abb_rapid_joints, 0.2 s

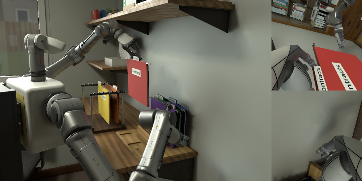R joints -2 54 27 130 -128 77 -37, 539 -405 213, 85 49 -17, 23 -66 -71, 104, tips 9 -10 133, 25 112 135, 7 113 135, -11 113 131. L joints 101 48 -45 104 102 -67 -30, 588 -53 526, 56 -22 -80, 29 95 -6, 54, tips 11 -2 134, 18 -97 136, 7 -49 68, -11 -47 60. Torso joints 741. Base. Camera -285 -1010 619, 66 72 -22, 74 -67 2
T_ROB_R: MoveAbsJ [-2.4,53.8,27.0,129.5,-127.7,76.6,-37.4], vmax, fine, tool0;
T_ROB_R: g_MoveTo 103.7;
T_ROB_R: Set_thumb [8.8,-10.0,133.1];
T_ROB_R: Set_index [24.9,112.3,134.9];
T_ROB_R: Set_middle [6.5,112.7,135.3];
T_ROB_R: Set_ring [-11.4,113.1,131.3];
T_ROB_L: MoveAbsJ [101.2,47.7,-44.7,104.1,101.9,-66.8,-29.6], vmax, fine, tool0;
T_ROB_L: g_MoveTo 54.1;
T_ROB_L: Set_thumb [10.7,-2.4,134.0];
T_ROB_L: Set_index [17.6,-96.9,135.7];
T_ROB_L: Set_middle [7.1,-48.6,67.8];
T_ROB_L: Set_ring [-10.6,-46.6,60.3];
Set_torso [740.6];
Set_base [0.0,0.0,0.0];

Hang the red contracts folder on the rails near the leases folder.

T_ROB_R: MoveAbsJ [-2.5,53.7,26.9,129.5,-127.9,76.6,-37.4], vmax, fine, tool0;
T_ROB_R: Set_index [24.9,112.2,134.9];
T_ROB_R: Set_ring [-11.4,113.0,131.4];
T_ROB_L: MoveAbsJ [101.4,52.9,-40.5,105.2,107.8,-70.5,-30.8], vmax, fine, tool0;
T_ROB_L: g_MoveTo 38.9;
T_ROB_L: Set_thumb [12.7,-33.4,132.0];
T_ROB_L: Set_index [18.0,-66.2,132.7];
T_ROB_L: Set_middle [7.1,-48.6,67.7];
T_ROB_L: Set_ring [-10.6,-46.7,60.3];
Set_torso [742.1];
